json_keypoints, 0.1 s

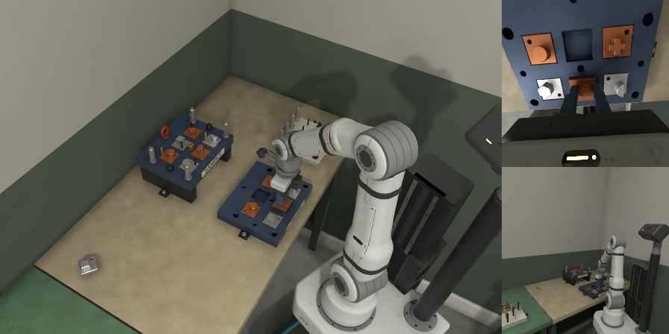R 15 -336 66, 0 0 -100, -92 -38 0, 26. Base. Camera 651 253 1142, -44 -51 -74, -79 61 4
{"arm": {"points": [15.6, -335.4, 186.4, 36.4, -326.7, 66.3, -6.3, -344.3, 66.5]}, "base": [0.0, 0.0, 0.000]}

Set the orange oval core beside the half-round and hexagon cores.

{"arm": {"points": [14.6, -334.9, 177.2, 23.4, -331.2, 57.2, 4.9, -338.9, 57.3]}, "base": [-0.1, 0.0, 0.000]}
